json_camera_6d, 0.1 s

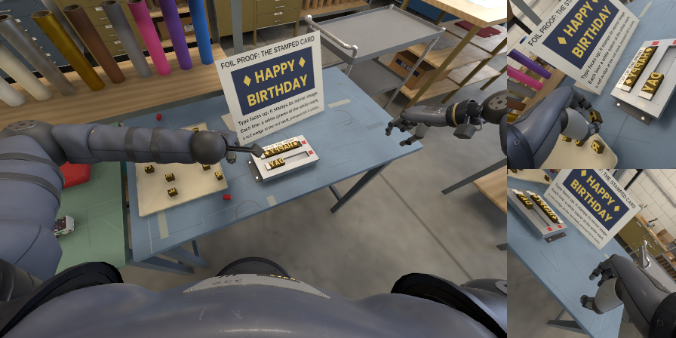R 456 -101 612, -3 49 87, -62 -69 37, 21, tips 15 22 125, 15 72 126, 7 43 74, -10 40 66, -21 39 59. L -68 -41 619, 1 48 88, -9 87 -48, 9, tips 15 -31 124, 15 -65 125, 6 -45 62, -10 -43 56, -22 -42 51. Base. Camera 600, 0 -52 -85
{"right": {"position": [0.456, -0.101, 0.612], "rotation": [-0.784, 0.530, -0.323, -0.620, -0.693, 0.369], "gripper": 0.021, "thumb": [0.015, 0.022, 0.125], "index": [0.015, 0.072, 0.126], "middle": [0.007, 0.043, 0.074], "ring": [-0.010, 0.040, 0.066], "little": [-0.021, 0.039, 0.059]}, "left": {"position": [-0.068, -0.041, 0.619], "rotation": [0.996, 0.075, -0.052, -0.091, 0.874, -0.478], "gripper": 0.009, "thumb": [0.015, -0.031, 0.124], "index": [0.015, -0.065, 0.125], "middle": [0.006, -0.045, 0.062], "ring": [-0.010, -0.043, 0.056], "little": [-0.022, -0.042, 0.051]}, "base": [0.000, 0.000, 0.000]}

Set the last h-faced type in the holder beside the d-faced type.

{"right": {"position": [0.456, -0.101, 0.612], "rotation": [-0.784, 0.530, -0.323, -0.620, -0.693, 0.368], "gripper": 0.021, "thumb": [0.015, 0.022, 0.125], "index": [0.015, 0.072, 0.125], "middle": [0.007, 0.044, 0.074], "ring": [-0.010, 0.040, 0.066], "little": [-0.021, 0.040, 0.059]}, "left": {"position": [-0.003, -0.047, 0.623], "rotation": [0.998, -0.057, 0.031, 0.065, 0.876, -0.478], "gripper": 0.000, "thumb": [0.017, -0.049, 0.118], "index": [0.018, -0.046, 0.119], "middle": [0.006, -0.045, 0.063], "ring": [-0.010, -0.043, 0.056], "little": [-0.021, -0.041, 0.051]}, "base": [0.000, 0.000, 0.000]}
